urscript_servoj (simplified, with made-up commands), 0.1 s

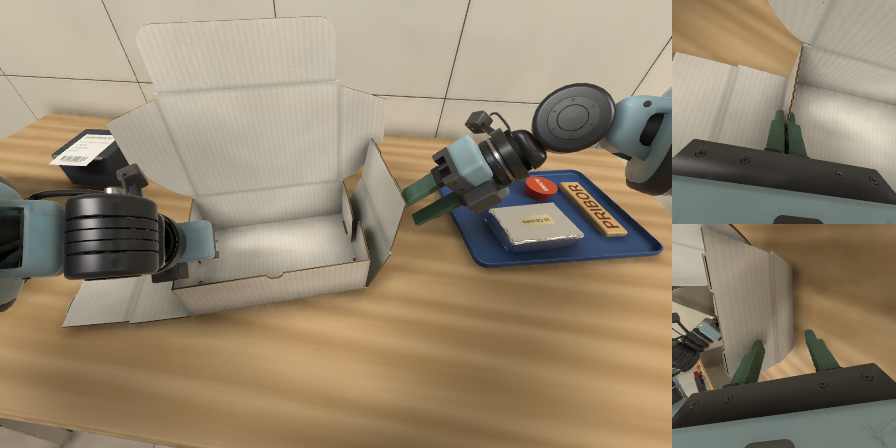R joints 138 61 -106 109 123 -46 27, 532 -181 904, 18 69 -70, 19 -72 -66, 57. L joints 139 37 -114 118 53 -68 93, 572 151 839, 62 0 -79, 0 -100 0, 2. Torso joints 306. Base. Head -10 45. Camera 224 -15 1209, 70 -12 -71, -17 -98 0
right: servoj([2.4045, 1.0584, -1.8532, 1.9034, 2.1536, -0.7984, 0.4787])
right: rq_move(123)
left: servoj([2.4200, 0.6460, -1.9983, 2.0668, 0.9272, -1.1847, 1.6270])
left: rq_move(250)
set_torso([0.306])
set_base([0.000, 0.000, 0.0000])
set_head([-0.1756, 0.7853])

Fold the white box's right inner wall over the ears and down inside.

right: servoj([2.4166, 0.9590, -1.8920, 1.9223, 2.0956, -0.7076, 0.5905])
right: rq_move(108)
left: servoj([2.4081, 0.6490, -2.0059, 2.0630, 0.9072, -1.1736, 1.6316])
left: rq_move(255)
set_base([0.000, 0.000, 0.0001])
